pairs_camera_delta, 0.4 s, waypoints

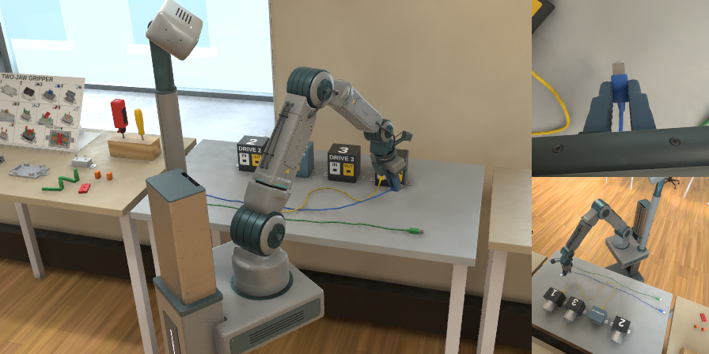R 406 27 2026, 34 74 58, 51 37 -77, 15. Base. Camera 1917, -5 -89 -46

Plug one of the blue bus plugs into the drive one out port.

position x=+5 y=-19 z=+54 rotation rx=-1.3 ry=-26.1 rz=-13.4 grip=-15 | base forward=+0 left=+0 turn_left=+0.0
